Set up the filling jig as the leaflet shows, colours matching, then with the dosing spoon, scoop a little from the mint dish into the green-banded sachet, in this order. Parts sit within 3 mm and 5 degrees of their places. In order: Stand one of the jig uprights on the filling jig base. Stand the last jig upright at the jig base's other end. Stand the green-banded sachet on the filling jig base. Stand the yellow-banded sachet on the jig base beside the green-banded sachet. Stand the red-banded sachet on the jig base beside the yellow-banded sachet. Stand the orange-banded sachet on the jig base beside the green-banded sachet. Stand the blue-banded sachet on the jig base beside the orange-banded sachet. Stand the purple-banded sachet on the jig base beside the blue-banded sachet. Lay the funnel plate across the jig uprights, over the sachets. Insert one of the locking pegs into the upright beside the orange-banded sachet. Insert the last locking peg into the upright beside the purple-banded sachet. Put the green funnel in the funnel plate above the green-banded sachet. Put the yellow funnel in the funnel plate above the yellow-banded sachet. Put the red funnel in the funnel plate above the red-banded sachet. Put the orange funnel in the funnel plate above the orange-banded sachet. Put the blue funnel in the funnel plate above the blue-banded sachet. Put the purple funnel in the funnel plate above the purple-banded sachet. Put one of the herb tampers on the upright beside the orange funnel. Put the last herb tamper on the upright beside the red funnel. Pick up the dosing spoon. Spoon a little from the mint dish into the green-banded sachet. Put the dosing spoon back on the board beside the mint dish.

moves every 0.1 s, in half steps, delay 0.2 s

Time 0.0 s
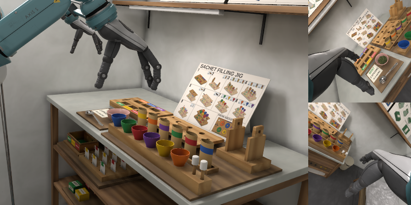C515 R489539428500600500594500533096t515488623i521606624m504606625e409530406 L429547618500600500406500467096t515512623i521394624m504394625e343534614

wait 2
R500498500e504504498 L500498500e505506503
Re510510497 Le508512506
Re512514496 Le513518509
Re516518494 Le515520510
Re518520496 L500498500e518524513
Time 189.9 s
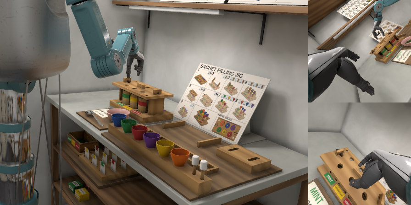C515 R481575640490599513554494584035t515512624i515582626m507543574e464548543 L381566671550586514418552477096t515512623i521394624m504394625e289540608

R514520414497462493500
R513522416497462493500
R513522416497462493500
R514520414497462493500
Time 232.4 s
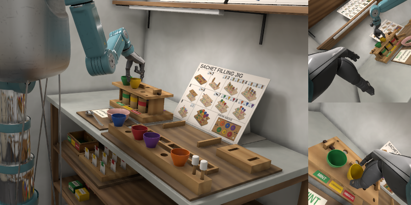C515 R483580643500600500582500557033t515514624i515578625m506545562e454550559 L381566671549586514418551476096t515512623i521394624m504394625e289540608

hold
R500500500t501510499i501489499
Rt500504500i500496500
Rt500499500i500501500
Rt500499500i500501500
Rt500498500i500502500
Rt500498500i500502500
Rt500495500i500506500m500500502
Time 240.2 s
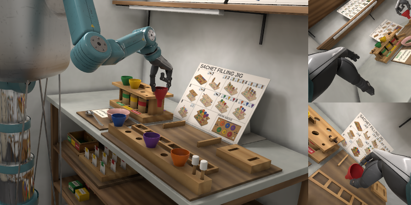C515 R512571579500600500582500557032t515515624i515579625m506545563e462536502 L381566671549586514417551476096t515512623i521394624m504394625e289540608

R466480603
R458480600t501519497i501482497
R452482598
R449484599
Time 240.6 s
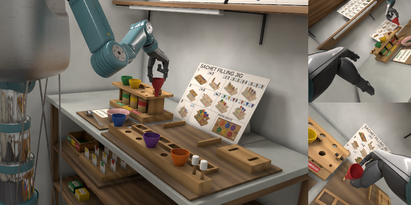C515 R506567601500600500582500557032t515515624i516579625m506545563e470541522 L381566671549586514417551476096t515512623i521394624m504394625e289540608

R450490597
R460506580
R471522558
R484524530
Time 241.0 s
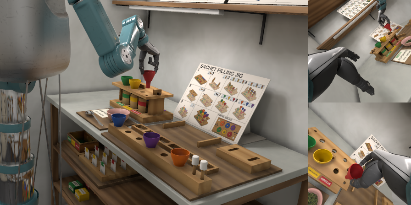C515 R496564622500600500582500557032t515515624i515579625m506545563e470545543 L381567671549586514417551476096t515512623i521394624m504394625e289540608

R493520510
R499512502
R500508500
hold
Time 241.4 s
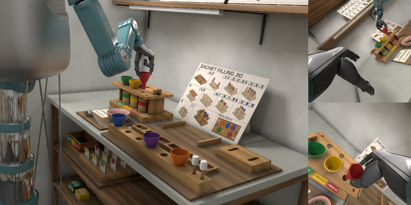C515 R493569628500600500582500557032t515515624i515579625m506545563e468546545 L381566671549586514417551477096t515512623i521394624m504394625e289540608

Rt501518497i501483498
hold
hold
R500516500502500501500
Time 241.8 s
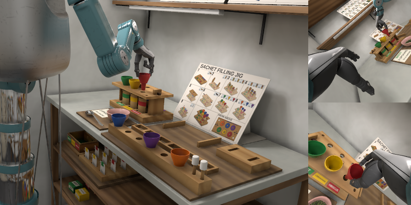C515 R493569628500600500582500557032t515515624i515579625m506545563e468546545 L381566671549586514418551477096t515512623i521394624m504394625e289540608

R501532498
R500540497t501517498i502484498e496502485
R498540499t501516498
R500530500
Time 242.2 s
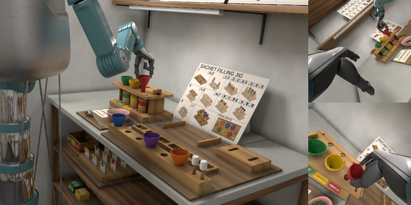C515 R493574628499600501582500557032t515515624i515579625m506545563e467546543 L381566671549586514418551477096t515512623i521394624m504394625e289540608

R500520500
R500510500
R500506500
hold
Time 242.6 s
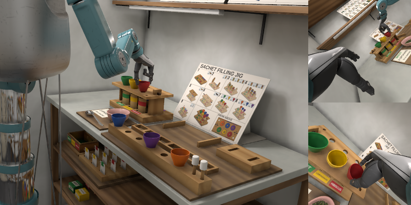C515 R493579628499600501582500557032t515515624i515580625m506545563e466547542 L381566671549586514418551476096t515512623i521394624m504394625e289540608

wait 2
Rt500509499i500492499
Rt499500500i500499500
Rt500499500i500501500
Rt500498500i500501500
Rt500498500i500502500
Rt500498500i500503500
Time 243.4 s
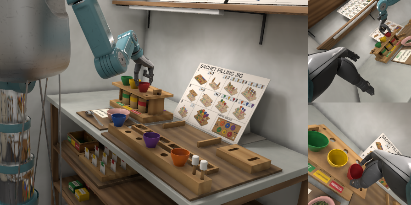C515 R493580628499600501582500557036t515513625i515581625m506545563e466547542 L381566671549586514418551477096t515512623i521394624m504394625e289540608

Rt500494500i500506500m500499504
Rt500495500i500504500m500498507
Ri500502500m500498507
Rt500499500m500500506
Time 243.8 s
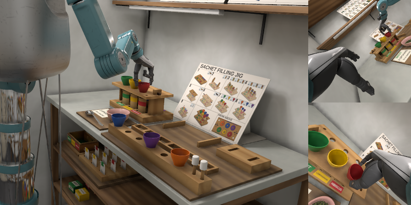C515 R493580628499600501582500557042t515508625i515586626m506544566e466547542 L381566671549586514418551477096t515512623i521394624m504394625e289540608

Rm500500505
hold
hold
R500480500
